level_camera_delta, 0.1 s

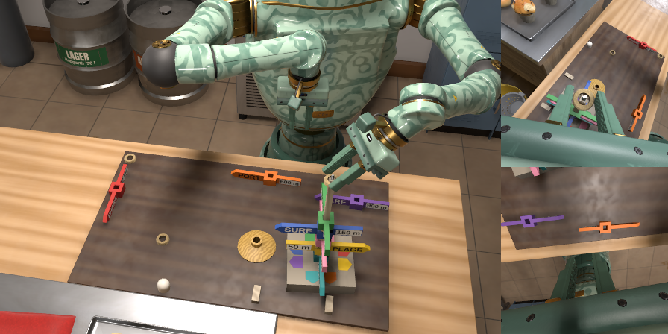R 110 882 947, 0 100 1, -100 0 5, 24. L 153 793 701, -69 71 -15, -21 0 98, 32. Base. Camera 1890, 0 74 68, 100 1 0

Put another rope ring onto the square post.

R500500500 L500526500500499500491 B500500500
